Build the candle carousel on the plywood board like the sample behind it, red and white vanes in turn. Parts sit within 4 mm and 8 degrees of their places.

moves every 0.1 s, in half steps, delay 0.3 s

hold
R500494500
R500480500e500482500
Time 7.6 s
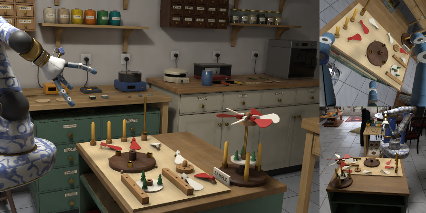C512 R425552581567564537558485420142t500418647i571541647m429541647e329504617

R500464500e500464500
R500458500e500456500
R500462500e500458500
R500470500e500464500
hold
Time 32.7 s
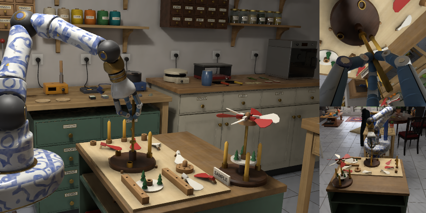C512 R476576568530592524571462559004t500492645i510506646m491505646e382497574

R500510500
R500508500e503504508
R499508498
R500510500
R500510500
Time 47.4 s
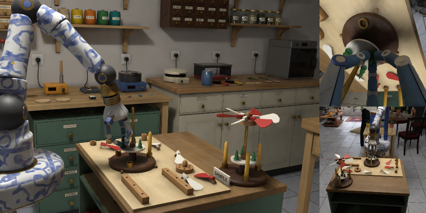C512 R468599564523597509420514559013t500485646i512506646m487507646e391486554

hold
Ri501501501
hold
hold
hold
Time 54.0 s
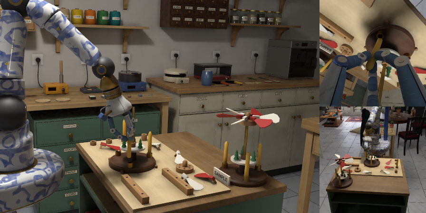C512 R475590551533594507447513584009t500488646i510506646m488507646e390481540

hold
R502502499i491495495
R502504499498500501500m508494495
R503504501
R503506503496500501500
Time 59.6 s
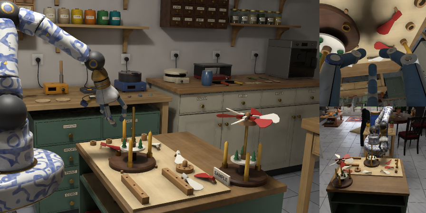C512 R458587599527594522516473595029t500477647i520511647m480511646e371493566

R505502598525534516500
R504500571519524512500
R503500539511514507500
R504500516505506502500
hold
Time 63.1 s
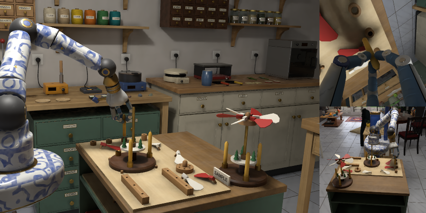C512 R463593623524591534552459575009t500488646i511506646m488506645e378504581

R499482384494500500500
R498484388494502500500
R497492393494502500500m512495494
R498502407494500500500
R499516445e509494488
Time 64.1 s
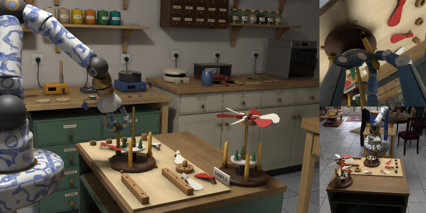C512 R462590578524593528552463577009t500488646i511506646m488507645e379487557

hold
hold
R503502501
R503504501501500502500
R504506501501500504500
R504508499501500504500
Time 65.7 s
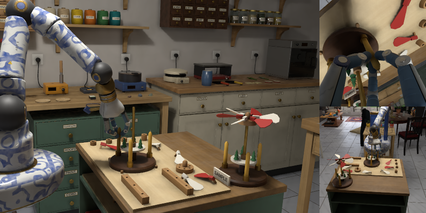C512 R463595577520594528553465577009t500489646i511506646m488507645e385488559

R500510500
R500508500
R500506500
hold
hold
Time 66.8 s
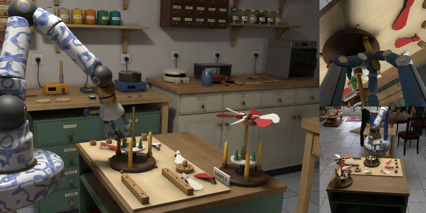C512 R463597577520594528553465577011t500488646i512507646m488508646e386488560

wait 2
Rt500506497i491494495m509496495
Rt500502499i497498499m503499499
Rt500499500i501500500m499500500
Rt500499500i501501500m499501500
Rt500498500i501501500m499501500
Rt500498500i502501500m498501500
Rt500496500i503502500m497502500
Rt500496500
Rt500496500i502501500m498500500
Rm499500500
Rt500498501
hold
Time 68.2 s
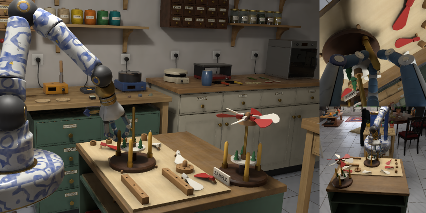C512 R463598577520594528553465577021t500482646i516510646m484510646e386488560

Rm499500501
Ri501500500
hold
R499496498
R496486495
R491470486t500499500
R486446467495492498500e455488469
R484430444489482493500t500498500i502501501m499501500e440492475
R498436422482466485500e452496479
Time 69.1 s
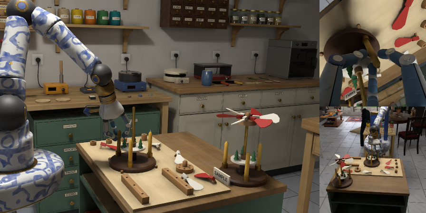C512 R462594576520594528553465577024t500480647i517510646m482510647e384487557

R524454413474452480500i501501500e489492476
R569482431470450481500e552482460
R602504459471454485500
R606508481478464487500e599492467
R591506493485472486500e571514526
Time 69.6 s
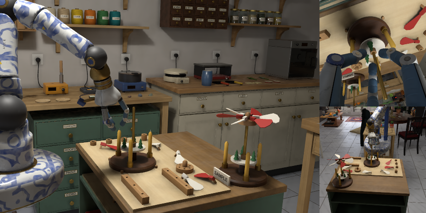C512 R466581558524595519521476595027t500478647i518510647m482511647e380484548

R580512499485474488500e561528563
R594524502481470488500
R613536502476462487500
R620550508474458488500
R618560515473456489500e598580567
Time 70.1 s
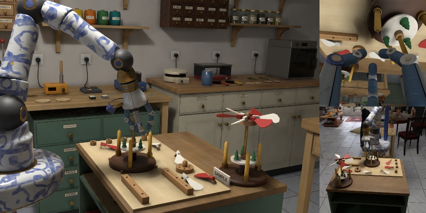C512 R492585555529595510490492599027t500478647i518511646m481511647e402488554

R596554514476462492500e577582566
R571540513483472493500e553562542
R541524507490482495500e529534517
R518512502
hold
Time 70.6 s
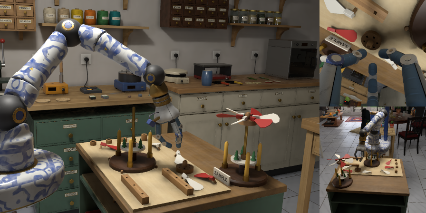C512 R518598557532595500457515589027t500478647i518511646m481511647e424506570

R500500500501500497500
hold
hold
R506532498
R511562496t500501500m501499500e526540520
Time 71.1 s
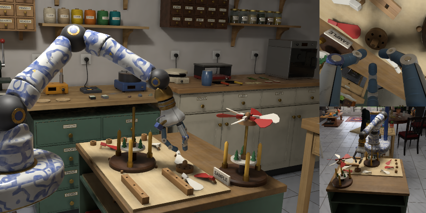C512 R521599557534594500454517587027t500478647i518511646m481511647e425507570

R516570498i499500500e530546523
R517556500e528542518
R510530498
R504510501
Ri501500501
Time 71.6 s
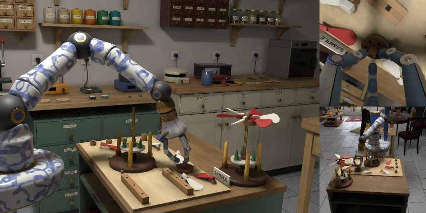C512 R523611557534594500454517587025t500479647i518511646m482510647e430514573

Rt500503500i500499501m503498500
Rt500505500i498498501m505497500
Rt500505500i497498501m505497500
Rt500501500i497498501m505497500
Ri496497500m502499499
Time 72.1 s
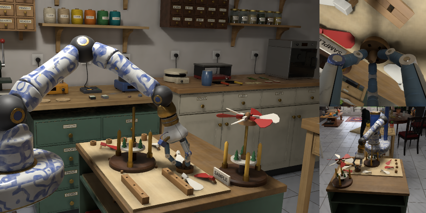C512 R524613557534594500454517587020t500482647i516509646m485509647e432517574

Rt500500499i496497500
Ri495496500m501500499
Rt500505498i497497498m506497498
Rt500510496i493495495m511494494
Rt500512495i491494493m514491492
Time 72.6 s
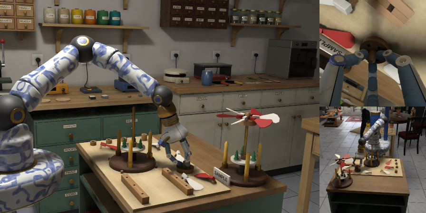C512 R524614557534594500454517587016t500481647i511508647m487507647e432517574

Rt500509496i493495495m511492494
Ri493496496m509492495
hold
Rt500509496
hold
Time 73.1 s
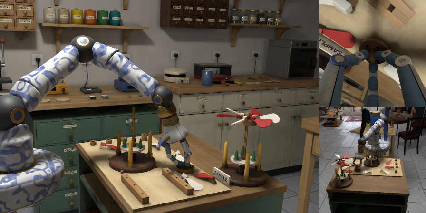C512 R524614557534594500454517587013t500483647i510507646m489507647e432517574

R499496498
R499482498m509491494
R496464499
R476432504500496500500
R452406509499492503500m508490495
R439394507499490503500
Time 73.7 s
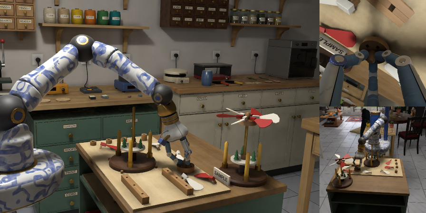C512 R524611557534594500454517587013t500483647i510507646m489507647e431516574

R437394508499490503500t500511495i492495495m510489493
R437392508499490503500t500512495i491494495m512488492
R436392510499488503500t500513494m513488491
R434394511499482504500i491494495e423450462
R432396512499478504500m512488491e428454454
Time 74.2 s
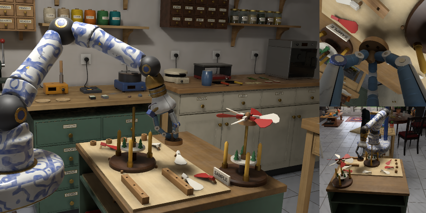C512 R509583559534594502447517583012t500483647i510507645m488507647e411499569

R427402516499472504500m512487491e426456442
R418414521501466504500e426460435
R408442527501466504500e422470443
R408476527499470503500e425486463
R439506520499482503500
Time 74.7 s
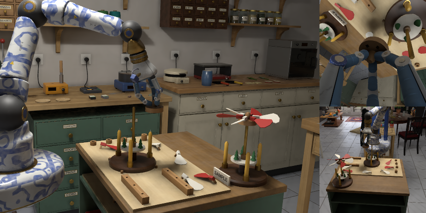C512 R490556564531595510429515569012t500483647i509506645m488506647e390486555

R477522506i492495496
R498520501
hold
hold
hold
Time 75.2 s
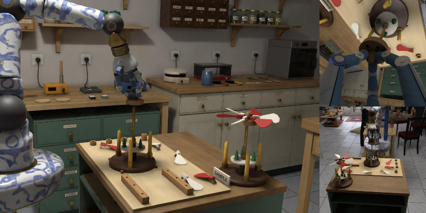C512 R477556568528595514420515559012t500483647i509506645m488506647e380484550

hold
R497500499500498500500
R497504499i493495496m511486491
R496506501498498501500
R496508501
R496510501497498499500
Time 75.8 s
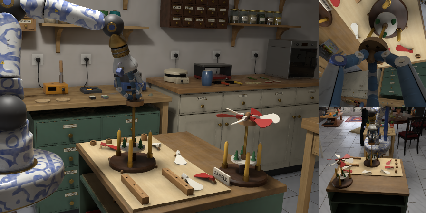C512 R477556568527595514420514558012t500483647i509506645m488506647e380484550

R497510499
R498510501
R500510500i494495497
R500510500
R500510500e502500506
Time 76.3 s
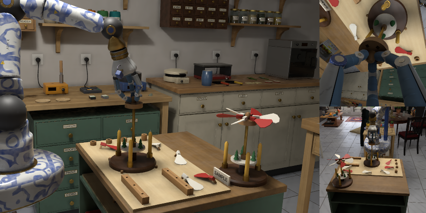C512 R476559568528595513419516557012t500482647i509506645m488506647e379484550

R500510500e502502506
R500510500e503500501
R500510500e502500499
R500510500e503500501
R500508500
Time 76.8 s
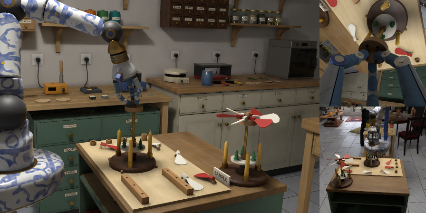C512 R476562568527595513419516557012t500482647i509506646m488506647e380484551

R500506500
hold
hold
R500500500t499514493i495496497
hold
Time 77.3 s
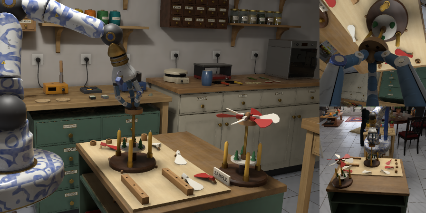C512 R476564568528595513419516557012t500482647i509506646m488506647e380484551

hold
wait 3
R500498500t500507497i498498499m506493496
Rt500499500i499500500m501500500
R500496500i501500500m499500500
R500494500t500499500i501501500m499500500
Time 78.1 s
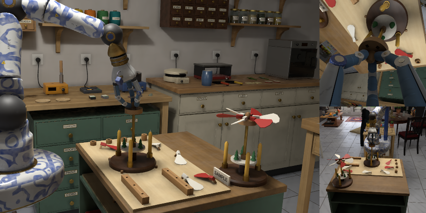C512 R476563568528595513419516557012t500482647i510506646m488506647e380484551

R500494500t500499500i502501500m498500500
Rt500498500i503502500m498501500
Rt500494499i508504500m493504499
Rt500496499i508504500
Rt500499500
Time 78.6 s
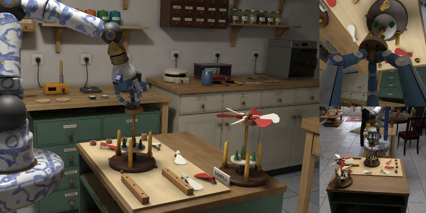C512 R476562568528595513419516557018t500479647i512508646m486507647e380484551

Rt500501500m498502500
hold
hold
R495486498
R494470494500502500500
R505464483504516501500
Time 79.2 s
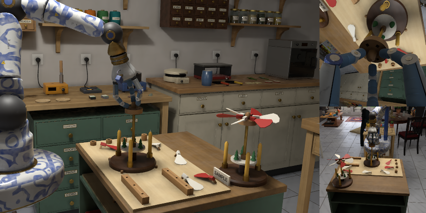C512 R476562568528595513419516557030t500476647i520512646m480511646e380484551

R523468475511532500500i501500500e505504513
R544488469515546499500e521506518
R558508466518556498500e538504516
R567524463521560499500e548506517
R571534462523562498500e555508518
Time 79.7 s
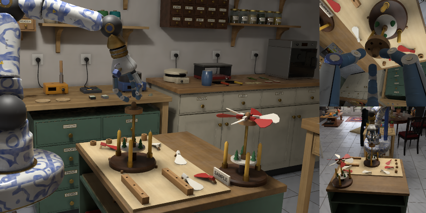C512 R479555564530594513430512570031t500476647i520512646m480512646e380485553

R573542461525562498500e563514522
R575548460525560498500e568518524
R579556459526558497500e577526525
R581560458526558497500
R580564456528558496500
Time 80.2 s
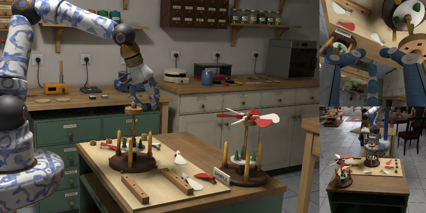C512 R495563556538592513473498596031t500476647i520512646m480512646e393487557

R578570457530558495500
R574574458530558496500
R571576460530558495500
R569580460533556497500
R565580462533552497500e580568510
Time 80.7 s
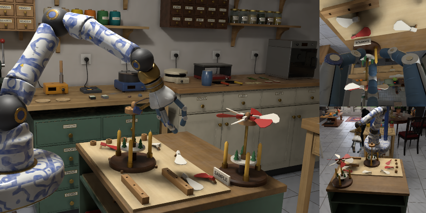C512 R519581543547587513530470591031t500476647i520512646m480512646e420499563

R551564469526540497500e562570520
R531544480518526496500e541556519
R516522490509514497500e521530512
Re506510504
hold
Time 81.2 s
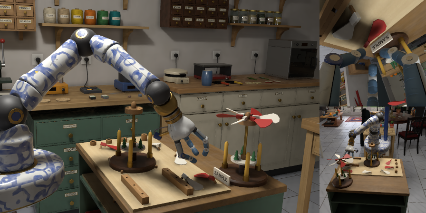C512 R534599534554583512563451560031t500476647i520512646m480512646e436512565

hold
hold
hold
R513520502498502501500e513524508
R526540501499504503500e526554520
R531548504e529558517
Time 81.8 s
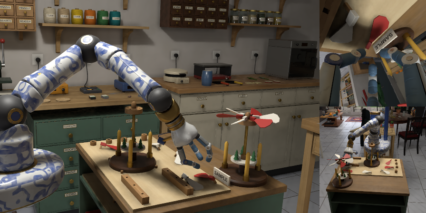C512 R536602533556582512566447554031t500476647i520512646m480512646e439516566

R527544503498502501500
R522538503
R520532503
R514518503
hold
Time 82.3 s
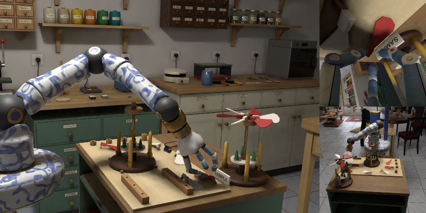C512 R542612533555583509568449553031t500476647i520512646m480512646e446529569

hold
Rt500502500i498499500m502499500
Rt500505500i497498500m504498500
Ri497498500
Rt500505500i496498500m504498500
Rt500505500m504498500
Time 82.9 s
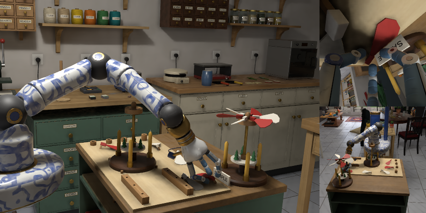C512 R545616534555583509568449553029t500478646i520511646m480511646e447531569

Rt500505500i496498500m504498500
Rt500505500i496498500m504498500
Rt500499500i496497500m504497500
Ri496497500m505496499
Ri496497500m505496499
